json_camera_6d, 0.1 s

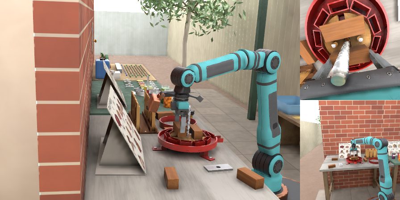R 134 118 1622, -4 97 23, 14 23 -96, 103. Camera 594, 4 -97 -23
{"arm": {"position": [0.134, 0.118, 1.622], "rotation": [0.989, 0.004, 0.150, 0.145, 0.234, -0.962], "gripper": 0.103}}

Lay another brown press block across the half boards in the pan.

{"arm": {"position": [0.135, 0.125, 1.623], "rotation": [0.989, -0.003, 0.148, 0.145, 0.230, -0.962], "gripper": 0.093}}
